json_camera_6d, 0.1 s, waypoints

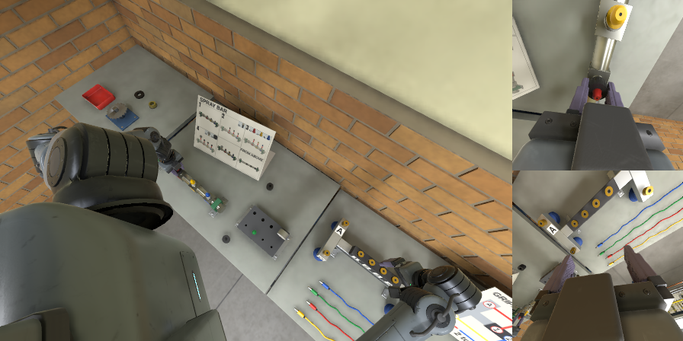R 429 339 654, 0 40 91, 38 85 -37, 94. L -378 -2 1029, 0 40 91, -61 72 -32, 33. Base. Camera 1046, 0 -40 -91
{"right": {"position": [0.429, 0.339, 0.654], "rotation": [0.924, -0.350, 0.155, 0.383, 0.845, -0.374], "gripper": 0.094}, "left": {"position": [-0.378, -0.002, 1.029], "rotation": [0.792, 0.559, -0.246, -0.611, 0.724, -0.321], "gripper": 0.033}, "base": [0.000, 0.000, 0.000]}

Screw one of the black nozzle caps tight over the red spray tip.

{"right": {"position": [0.429, 0.339, 0.654], "rotation": [0.924, -0.350, 0.154, 0.383, 0.845, -0.374], "gripper": 0.094}, "left": {"position": [-0.378, -0.001, 1.028], "rotation": [0.220, 0.893, -0.394, -0.976, 0.201, -0.089], "gripper": 0.024}, "base": [0.001, 0.000, 0.001]}
